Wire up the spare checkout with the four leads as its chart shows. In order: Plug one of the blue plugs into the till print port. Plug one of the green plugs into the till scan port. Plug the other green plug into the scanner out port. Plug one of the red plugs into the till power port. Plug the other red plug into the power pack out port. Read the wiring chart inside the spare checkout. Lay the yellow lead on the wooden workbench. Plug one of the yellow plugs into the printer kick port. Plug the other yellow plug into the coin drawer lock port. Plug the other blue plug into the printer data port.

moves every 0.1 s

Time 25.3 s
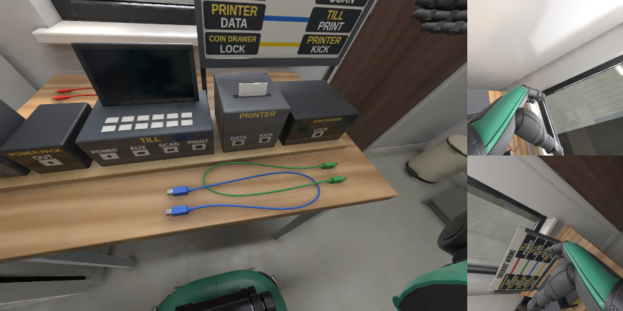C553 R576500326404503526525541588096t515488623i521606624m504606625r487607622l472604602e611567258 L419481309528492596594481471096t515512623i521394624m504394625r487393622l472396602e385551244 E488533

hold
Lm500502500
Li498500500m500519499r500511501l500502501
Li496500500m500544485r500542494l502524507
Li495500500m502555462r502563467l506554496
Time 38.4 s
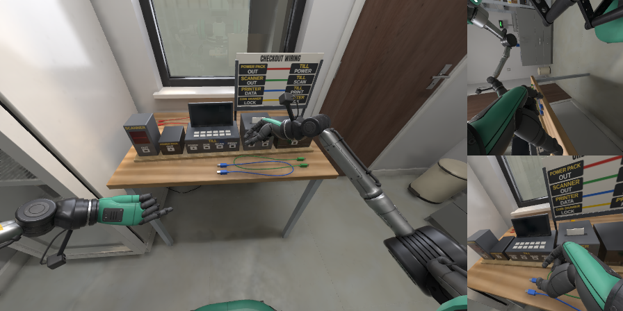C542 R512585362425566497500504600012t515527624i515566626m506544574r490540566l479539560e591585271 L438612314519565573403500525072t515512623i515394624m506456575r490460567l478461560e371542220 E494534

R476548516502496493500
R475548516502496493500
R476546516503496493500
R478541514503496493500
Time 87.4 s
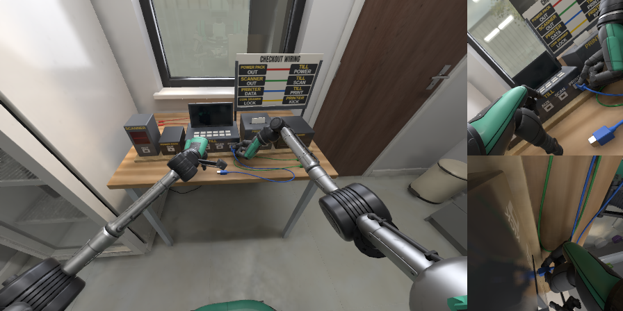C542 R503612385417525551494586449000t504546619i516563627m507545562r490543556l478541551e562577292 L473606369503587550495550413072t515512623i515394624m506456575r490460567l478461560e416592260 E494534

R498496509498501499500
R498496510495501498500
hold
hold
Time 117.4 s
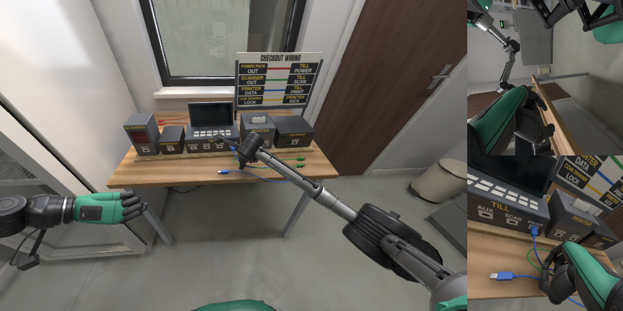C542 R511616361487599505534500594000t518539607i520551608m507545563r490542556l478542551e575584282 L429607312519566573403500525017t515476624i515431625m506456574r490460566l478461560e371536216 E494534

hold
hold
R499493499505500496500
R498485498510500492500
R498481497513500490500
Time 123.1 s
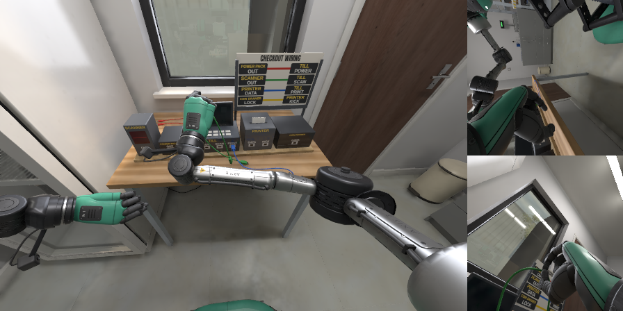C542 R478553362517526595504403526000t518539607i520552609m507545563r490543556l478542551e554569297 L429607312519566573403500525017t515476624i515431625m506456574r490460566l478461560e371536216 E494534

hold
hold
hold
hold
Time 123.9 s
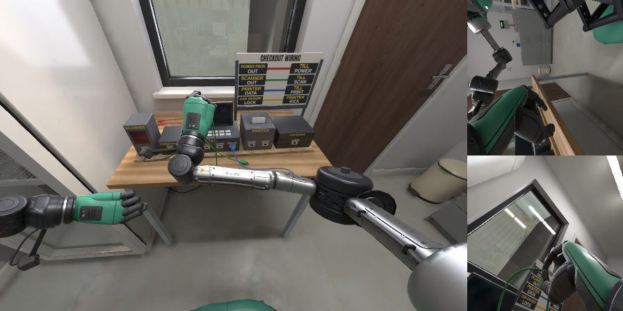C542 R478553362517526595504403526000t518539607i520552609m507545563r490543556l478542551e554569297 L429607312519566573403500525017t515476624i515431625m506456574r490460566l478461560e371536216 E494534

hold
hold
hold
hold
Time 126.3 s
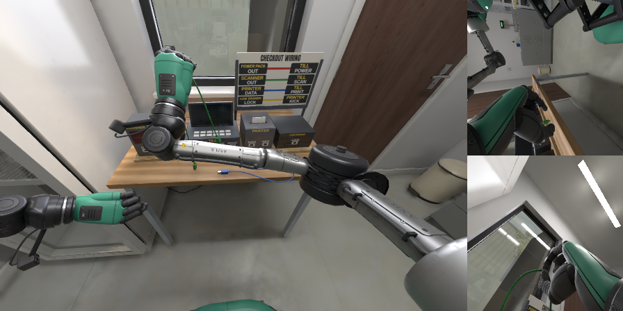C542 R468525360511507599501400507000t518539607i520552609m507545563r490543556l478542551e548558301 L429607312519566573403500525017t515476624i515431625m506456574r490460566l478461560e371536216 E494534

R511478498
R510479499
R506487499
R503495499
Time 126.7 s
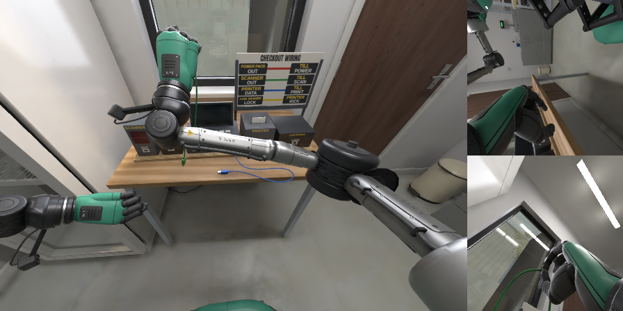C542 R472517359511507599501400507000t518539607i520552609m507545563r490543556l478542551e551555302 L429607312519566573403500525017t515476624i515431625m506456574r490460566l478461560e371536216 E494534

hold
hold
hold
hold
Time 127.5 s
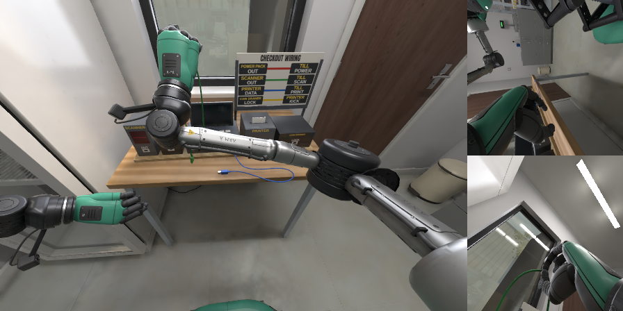C542 R472517359511507599501400507000t518539607i520552609m507545563r490543556l478542551e551555302 L429607312519566573403500525017t515476624i515431625m506456574r490460566l478461560e371536216 E494534

hold
hold
hold
hold
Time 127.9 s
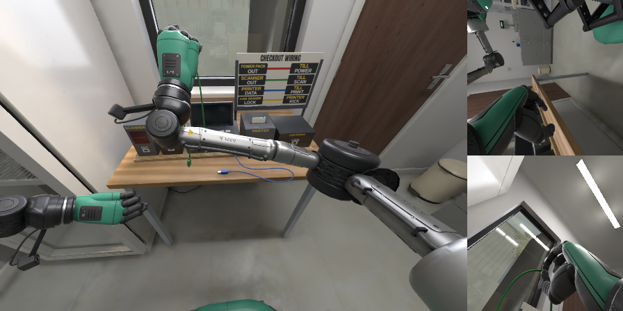C542 R472517359511507599501400507000t518539607i520552609m507545563r490543556l478542551e551555302 L429607312519566573403500525017t515476624i515431625m506456574r490460566l478461560e371536216 E494534

hold
hold
hold
hold
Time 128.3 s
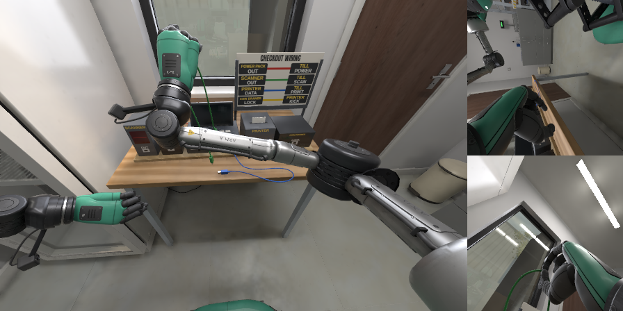C542 R472517359511507599501400507000t518539607i520552609m507545563r490543556l478542551e551555302 L429607312519566573403500525017t515476624i515431625m506456574r490460566l478461560e371536216 E494534

hold
hold
hold
hold
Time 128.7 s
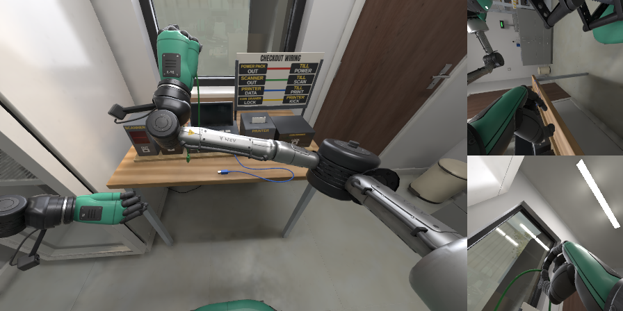C542 R472517359511507599501400507000t518539607i520552609m507545563r490543556l478542551e551555302 L429607312519566573403500525017t515476624i515431625m506456574r490460566l478461560e371536216 E494534

hold
hold
hold
hold
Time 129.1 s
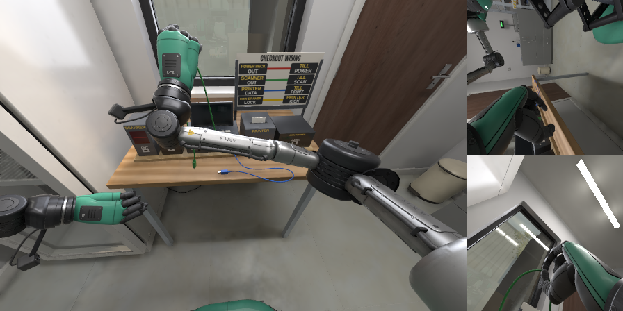C542 R472517359511507599501400507000t518539607i520552609m507545563r490543556l478542551e551555302 L429607312519566573403500525017t515476624i515431625m506456574r490460566l478461560e371536216 E494534

hold
hold
hold
hold
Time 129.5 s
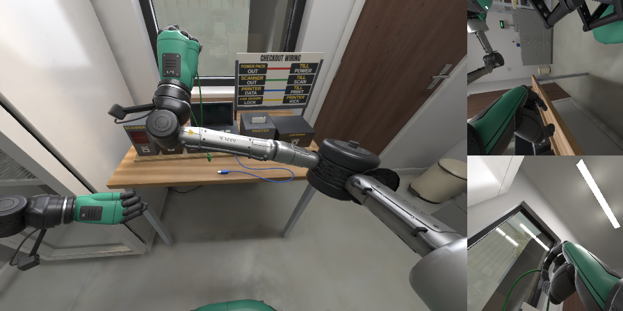C542 R472517359511507599501400507000t518539607i520552609m507545563r490543556l478542551e551555302 L429607312519566573403500525017t515476624i515431625m506456574r490460566l478461560e371536216 E494534

hold
hold
hold
hold
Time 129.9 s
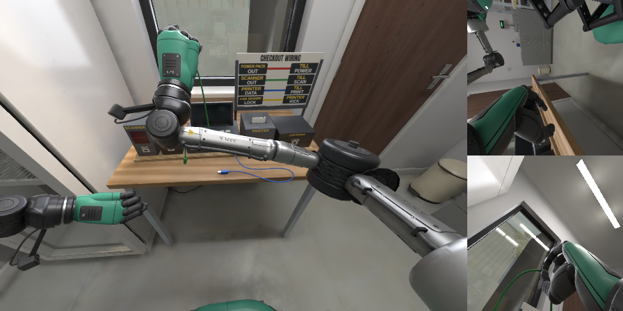C542 R472517359511507599501400507000t518539607i520552609m507545563r490543556l478542551e551555302 L429607312519566573403500525017t515476624i515431625m506456574r490460566l478461560e371536216 E494534

hold
hold
hold
hold
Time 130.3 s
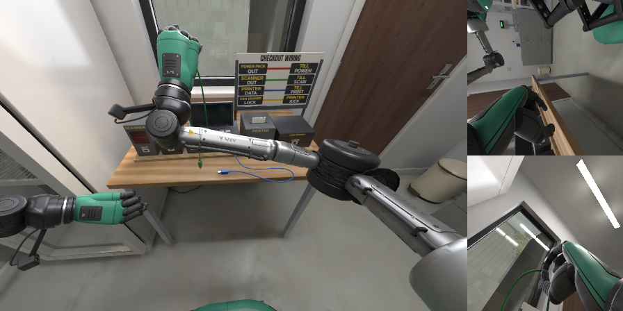C542 R472517359511507599501400507000t518539607i520552609m507545563r490543556l478542551e551555302 L429607312519566573403500525017t515476624i515431625m506456574r490460566l478461560e371536216 E494534

hold
hold
hold
hold
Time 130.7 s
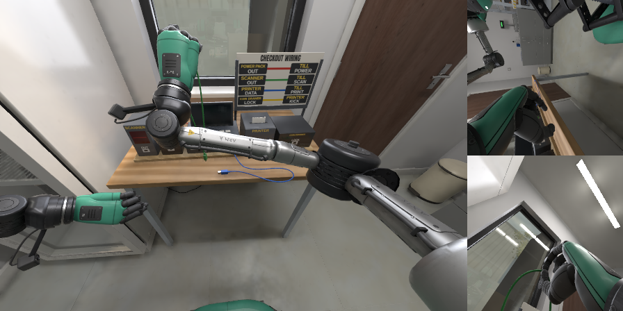C542 R472517359511507599501400507000t518539607i520552609m507545563r490543556l478542551e551555302 L429607312519566573403500525017t515476624i515431625m506456574r490460566l478461560e371536216 E494534

hold
hold
hold
R502499499 L514498504498501500500
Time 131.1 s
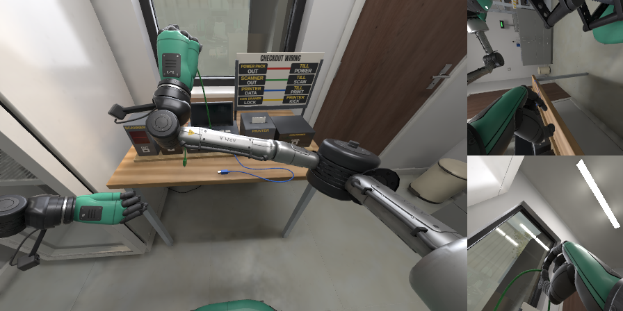C542 R472517359511507599501400507000t518539607i520552609m507545563r490543556l478542551e551555302 L429607312519566573403500525017t515476624i515431625m506456574r490460566l478461560e371536216 E494534

R505498498499500500500 L529497508496503501500
R510496496498499500500 L542495511494503501500
R513495495497499500500 L545493513493503502500
R517494493497499500500e516497501 L546489514494502502500
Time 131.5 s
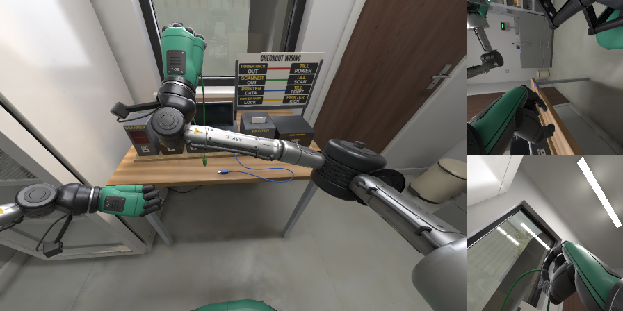C542 R475516358510509599501400509000t518539607i520552609m507545563r490543556l478542551e554556301 L443605316520571567404500529017t515476624i515431625m506456574r490460566l478461560e371542225 E494534

R519494492496499500500 L546487515496500503500
R520493491496499500500 L546484515498499503500
R520493491496499501500 L545481515499498502500
R521493491496499501500 L543479515501497501500
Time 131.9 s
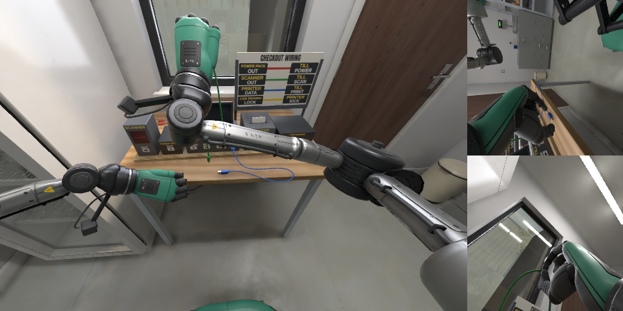C542 R483514354508515599501401515000t518539607i520552609m507545563r490543556l478542551e561555301 L462599322517574564404498529017t515476624i515431625m506456574r490460566l478461560e374548240 E494534

R521493491496499500500 L542477514502495501500e513502537
R521493491496499500500 L542475513504495500500
R519493491496499500500e517496498 L541473511505495499500
R517494492496499501500 L539472509505495497500
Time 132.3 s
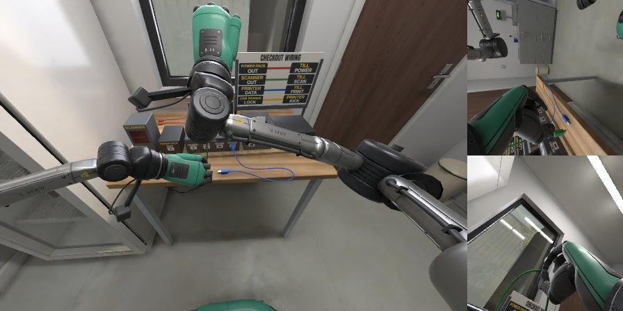C542 R491512351506521598501402521000t518539607i520552609m507545563r490543556l478542551e569555300 L478590327513572569403496522017t515476624i515431625m506456574r490460566l478461560e380549255 E494534

R514494493497500500500 L537472508505495496500
R510496496498500500500 L532474507505496496500
R506497497498500500500 L527479505505497497500
R504499499 L516487503503498498500
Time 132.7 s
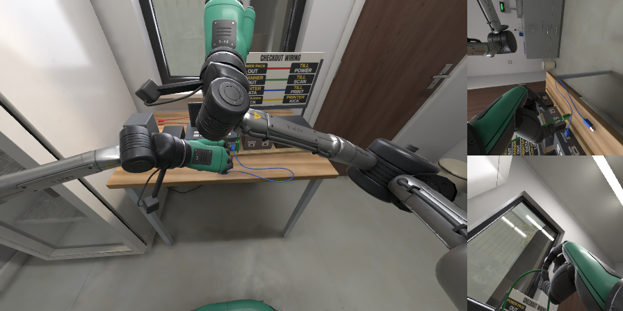C542 R495510349506524597501403524000t518539607i520552609m507545563r490543556l478542551e572554300 L491580331512567574401499516017t515476624i515431625m506456574r490460566l478461560e387551265 E494534

hold
hold
hold
hold
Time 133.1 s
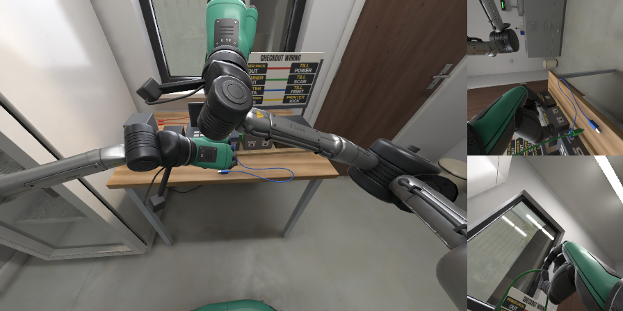C542 R496510349506525597501403525000t518539607i520552609m507545563r490543556l478542551e572554299 L493578331512566574401500516017t515476624i515431625m506456574r490460566l478461560e388551266 E494534

hold
hold
hold
L500501499
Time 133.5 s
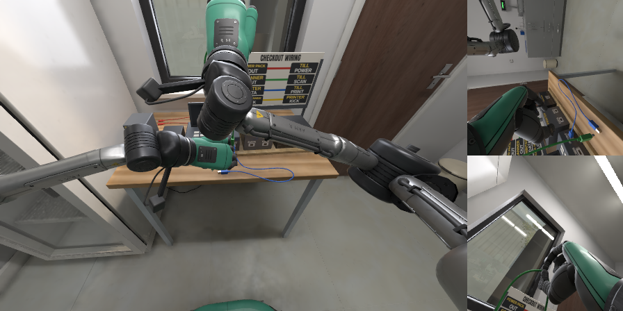C542 R496510349506525597502403525000t518539607i520552609m507545563r490543556l478542551e572554299 L493578331512566574401500516017t515476624i515431625m506456574r490460566l478461560e388551266 E494534

hold
hold
hold
L500499500
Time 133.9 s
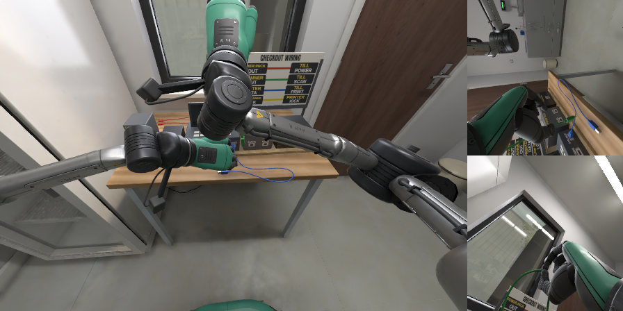C542 R496510349506525597502403525000t518539607i520552609m507545563r490543556l478542551e572554299 L493579331512566574401500516017t515476624i515431625m506456574r490460566l478461560e388551266 E494534

hold
hold
hold
hold
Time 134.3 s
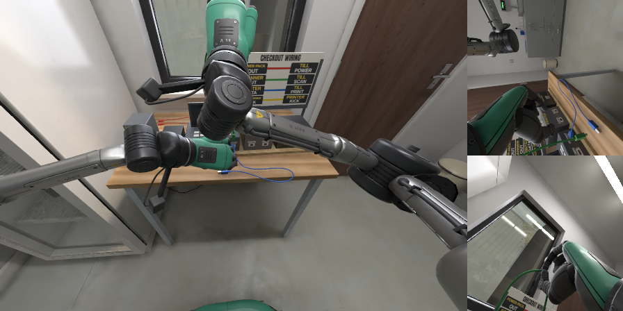C542 R496510349506525597502403525000t518539607i520552609m507545563r490543556l478542551e572554299 L493579331512566574401500516017t515476624i515431625m506456574r490460566l478461560e388551266 E494534

hold
hold
hold
hold
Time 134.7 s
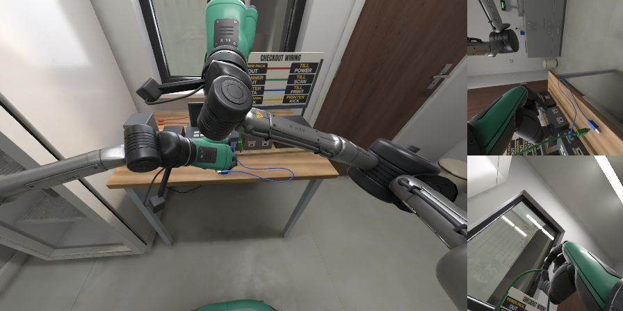C542 R496510349506525597502403525000t518539607i520552609m507545563r490543556l478542551e572554299 L493579331512566574401500516017t515476624i515431625m506456574r490460566l478461560e388551266 E494534

hold
hold
hold
hold
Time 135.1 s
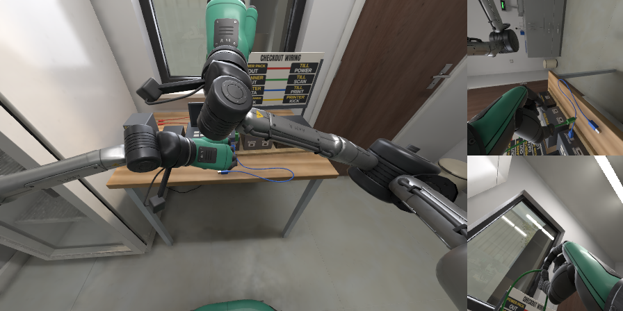C542 R496510349506525597502403525000t518539607i520552609m507545563r490543556l478542551e572554299 L493579331512566574401500516017t515476624i515431625m506456574r490460566l478461560e388551266 E494534

hold
hold
hold
hold
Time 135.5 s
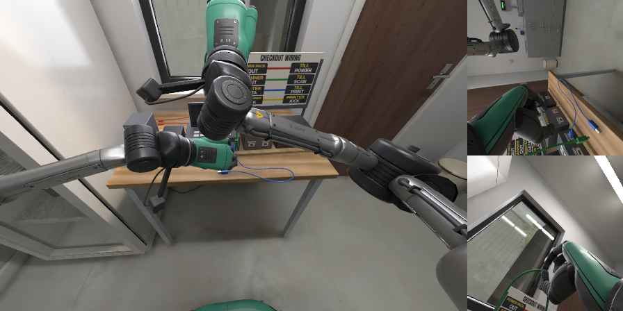C542 R496510349506525597502403525000t518539607i520552609m507545563r490543556l478542551e572554299 L493579331512566574401500516017t515476624i515431625m506456574r490460566l478461560e388551266 E494534

hold
hold
hold
hold
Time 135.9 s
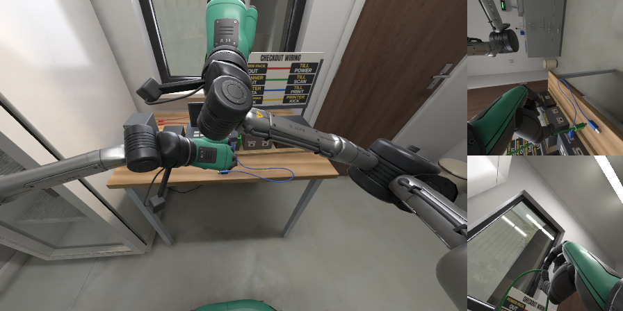C542 R496510349506525597502403525000t518539607i520552609m507545563r490543556l478542551e572554299 L493579331512566574401500516017t515476624i515431625m506456574r490460566l478461560e388551266 E494534

hold
hold
hold
hold
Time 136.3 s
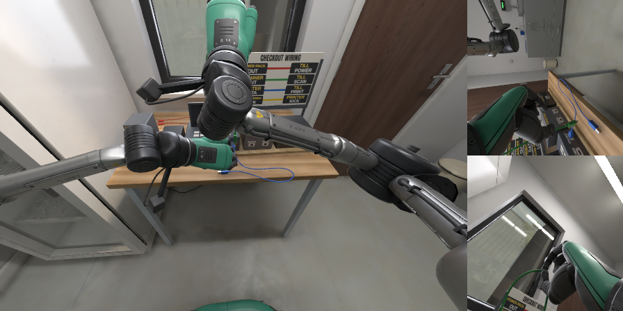C542 R496510349506525597502403525000t518539607i520552609m507545563r490543556l478542551e572554299 L493579331512566574401500516017t515476624i515431625m506456574r490460566l478461560e388551266 E494534

hold
hold
hold
hold
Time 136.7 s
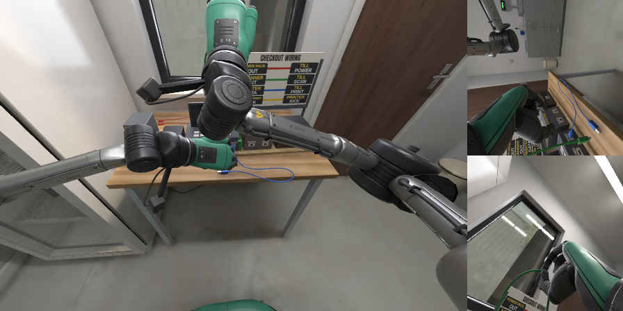C542 R496510349506525597502403525000t518539607i520552609m507545563r490543556l478542551e572554299 L493579331512566574401500516017t515476624i515431625m506456574r490460566l478461560e388551266 E494534

hold
hold
hold
hold
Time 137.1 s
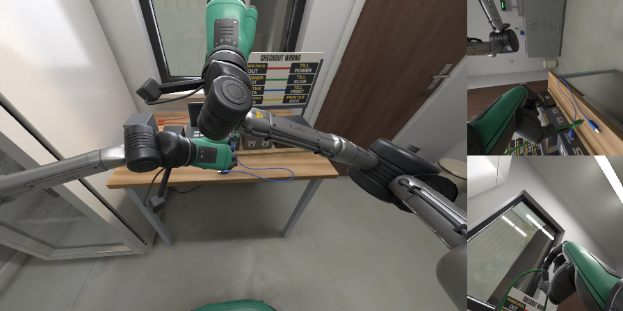C542 R496510349506525597502403525000t518539607i520552609m507545563r490543556l478542551e572554299 L493579331512566574401500516017t515476624i515431625m506456574r490460566l478461560e388551266 E494534

hold
hold
hold
hold
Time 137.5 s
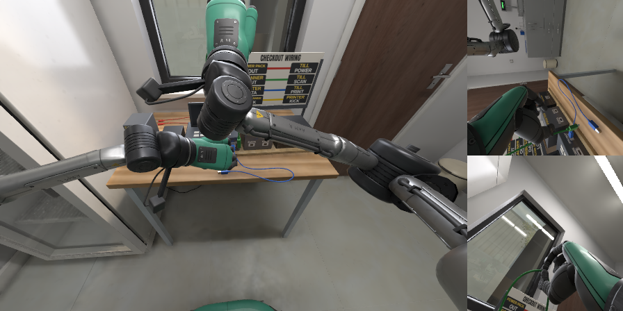C542 R496510349506525597502403525000t518539607i520552609m507545563r490543556l478542551e572554299 L493579331512566574401500516017t515476624i515431625m506456574r490460566l478461560e388551266 E494534

hold
hold
hold
hold
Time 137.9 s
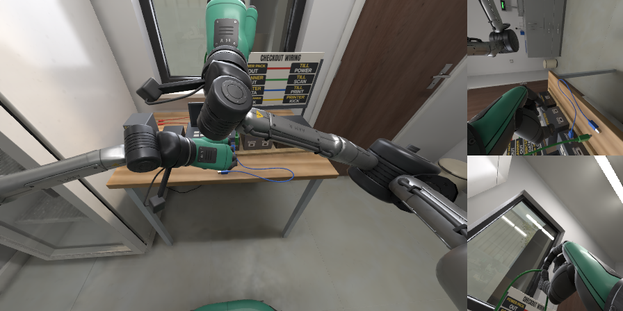C542 R496510349506525597502403525000t518539607i520552609m507545563r490543556l478542551e572554299 L493579331512566574401500516017t515476624i515431625m506456574r490460566l478461560e388551266 E494534

hold
hold
hold
hold
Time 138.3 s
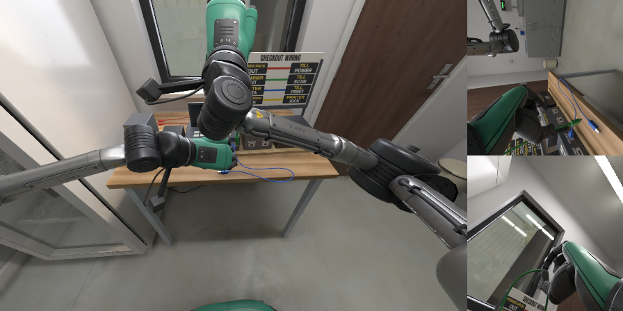C542 R496510349506525597502403525000t518539607i520552609m507545563r490543556l478542551e572554299 L493579331512566574401500516017t515476624i515431625m506456574r490460566l478461560e388551266 E494534

hold
hold
hold
hold
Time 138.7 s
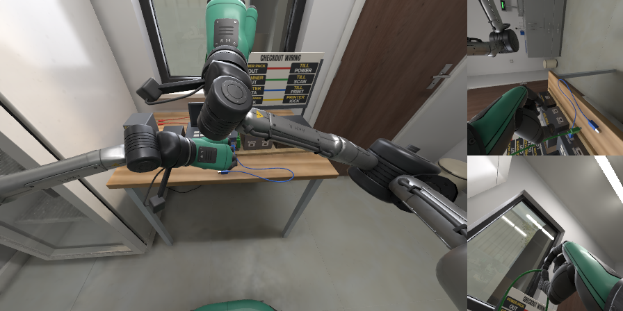C542 R496510349506525597502403525000t518539607i520552609m507545563r490543556l478542551e572554299 L493579331512566574401500516017t515476624i515431625m506456574r490460566l478461560e388551266 E494534

hold
hold
hold
hold
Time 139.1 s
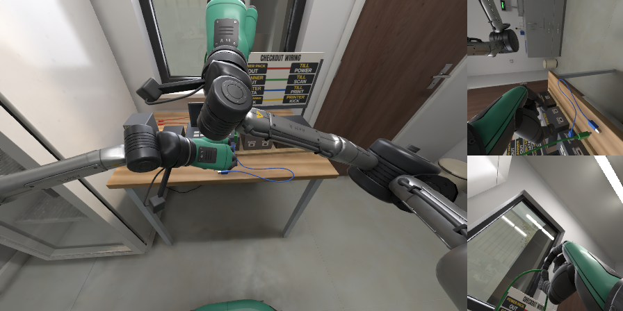C542 R496510349506525597502403525000t518539607i520552609m507545563r490543556l478542551e572554299 L493579331512566574401500516017t515476624i515431625m506456574r490460566l478461560e388551266 E494534

hold
hold
hold
hold
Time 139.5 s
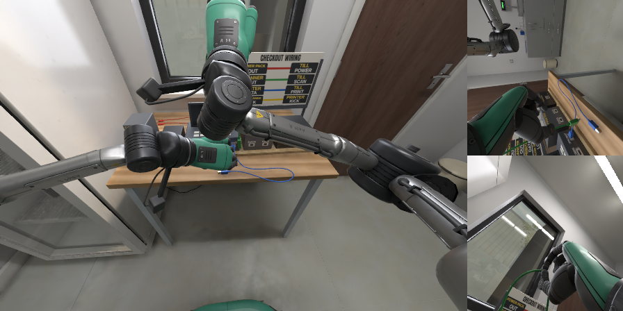C542 R496510349506525597502403525000t518539607i520552609m507545563r490543556l478542551e572554299 L493579331512566574401500516017t515476624i515431625m506456574r490460566l478461560e388551266 E494534

hold
hold
hold
hold
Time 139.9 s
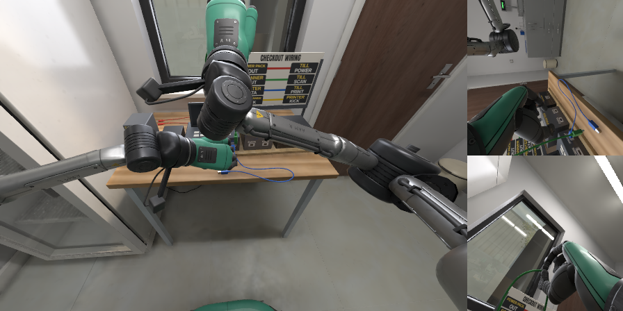C542 R496510349506525597502403525000t518539607i520552609m507545563r490543556l478542551e572554299 L493579331512566574401500516017t515476624i515431625m506456574r490460566l478461560e388551266 E494534

hold
hold
hold
hold
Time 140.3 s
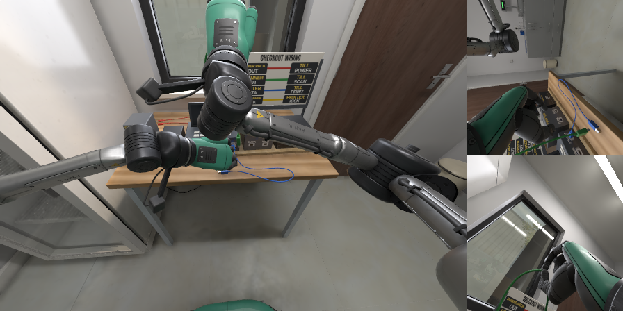C542 R496510349506525597502403525000t518539607i520552609m507545563r490543556l478542551e572554299 L493579331512566574401500516017t515476624i515431625m506456574r490460566l478461560e388551266 E494534

hold
hold
hold
hold
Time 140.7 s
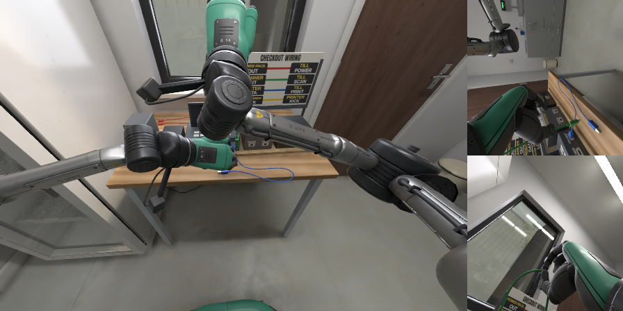C542 R496510349506525597502403525000t518539607i520552609m507545563r490543556l478542551e572554299 L493579331512566574401500516017t515476624i515431625m506456574r490460566l478461560e388551266 E494534

hold
hold
hold
hold
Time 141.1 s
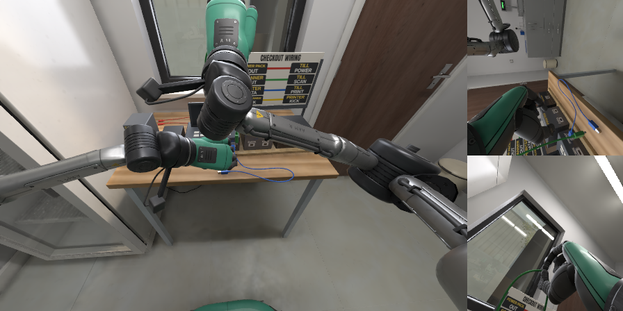C542 R496510349506525597502403525000t518539607i520552609m507545563r490543556l478542551e572554299 L493579331512566574401500516017t515476624i515431625m506456574r490460566l478461560e388551266 E494534

hold
hold
hold
hold
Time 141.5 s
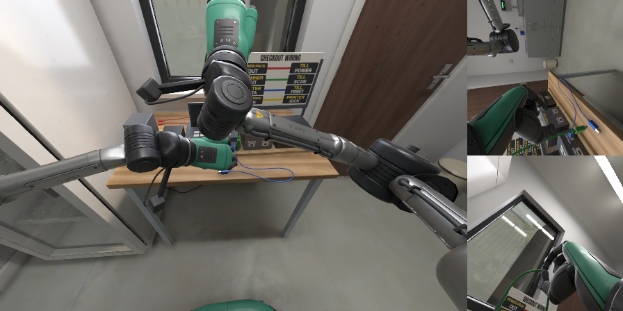C542 R496510349506525597502403525000t518539607i520552609m507545563r490543556l478542551e572554299 L493579331512566574401500516017t515476624i515431625m506456574r490460566l478461560e388551266 E494534

hold
hold
hold
hold
